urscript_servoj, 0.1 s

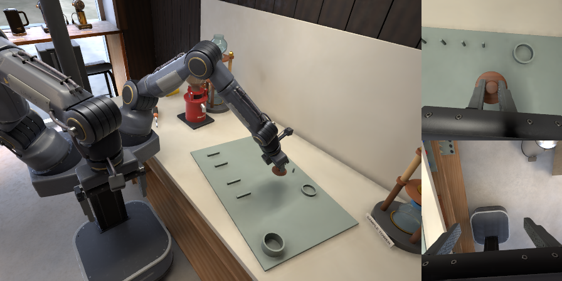R joints -33 38 -14 75 -11 76 25, 510 -57 318, 0 0 -100, 0 -100 0, 110. L joints 9 49 -34 81 -31 27 74, 514 562 106, 12 48 -87, 97 -22 0, 21. Torso joints 577. Base. Camera 923 -127 781, -62 50 -60, 60 80 4
servoj([-0.5797, 0.6604, -0.2391, 1.3065, -0.1846, 1.3257, 0.4367]) # right
rq_move(0) # right
servoj([0.1621, 0.8614, -0.5993, 1.4091, -0.5395, 0.4726, 1.2931]) # left
rq_move(207) # left
set_torso([0.577])
set_base([0.000, 0.000, 0.0000])

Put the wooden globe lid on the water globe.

servoj([-0.5791, 0.6616, -0.2391, 1.3049, -0.1843, 1.3257, 0.4361]) # right
servoj([0.1698, 0.7681, -0.6422, 1.4610, -0.5194, 0.5292, 1.3034]) # left
rq_move(254) # left
set_base([0.000, 0.000, -0.0003])
